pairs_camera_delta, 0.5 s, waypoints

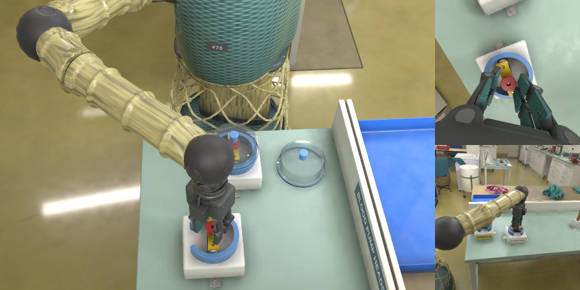R -12 165 1062, 1 61 80, 83 44 -34, 37. Camera 1065, 0 -61 -80

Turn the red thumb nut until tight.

position x=+1 y=+0 z=+0 rotation rx=-0.2 ry=-22.3 rz=-29.5
